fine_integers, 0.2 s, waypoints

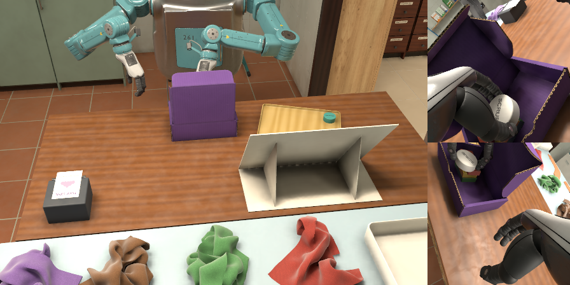R 470 -243 987, -22 -14 -97, 80 54 -26, 50, tips 15 14 124, 22 79 125, 4 79 125. L 495 -2 948, 0 0 -100, -96 27 0, 48, tips 15 -15 124, 21 -78 126, 4 -79 125. Base. Camera 1879 -30 1866, -77 4 -63, 5 100 0
47000,-24316,98655,-14121,-26437,3467,5012,1501,1432,12424,2152,7941,12536,415,7947,12517,49510,-214,94792,-19001,24967,39,4825,1509,-1520,12415,2118,-7779,12561,414,-7911,12521,0,0,0

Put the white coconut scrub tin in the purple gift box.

46999,-24326,98644,-14118,-26433,3450,5032,1513,1399,12427,2157,7948,12534,419,7933,12516,52383,-3725,93092,-17213,26230,35,3328,1601,-3047,12232,2079,-6684,12422,423,-7332,12416,-7,0,2
